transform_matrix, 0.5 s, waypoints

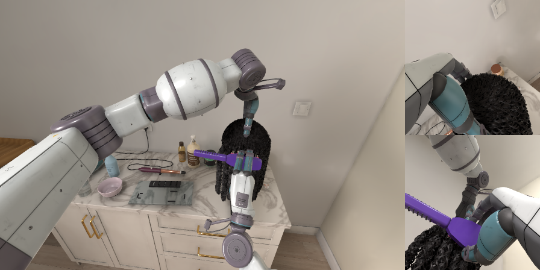R 645 -84 379, 98 -17 8, -8 -2 100, 53, tips 20 19 153, 30 92 155, 6 93 155. L 788 -110 461, 0 -1 -100, -98 19 0, 119, tips 22 13 151, 30 -128 154, 6 -130 154. Base. Head 6 29. Camera 150 7 751, 87 9 -48, 10 -100 0
right matrix: 0.169 -0.082 0.982 0.645 0.985 -0.020 -0.172 -0.084 0.034 0.996 0.078 0.379; gripper: 0.053; thumb: 0.020 0.019 0.153; index: 0.030 0.092 0.155; middle: 0.006 0.093 0.155
left matrix: -0.193 -0.981 0.003 0.788 -0.981 0.193 -0.008 -0.110 0.007 -0.004 -1.000 0.461; gripper: 0.119; thumb: 0.022 0.013 0.151; index: 0.030 -0.128 0.154; middle: 0.006 -0.130 0.154
base: 0.000 0.000 0.000
head: 0.098 0.498

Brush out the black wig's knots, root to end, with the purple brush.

right matrix: 0.167 -0.250 0.954 0.648 0.986 0.015 -0.169 -0.083 0.028 0.968 0.249 0.349; gripper: 0.038; thumb: 0.028 0.072 0.136; index: 0.029 0.057 0.144; middle: 0.007 0.072 0.149
left matrix: -0.186 -0.982 -0.005 0.785 -0.982 0.186 -0.001 -0.107 0.002 0.005 -1.000 0.451; gripper: 0.106; thumb: 0.021 0.009 0.151; index: 0.027 -0.112 0.157; middle: 0.006 -0.125 0.155
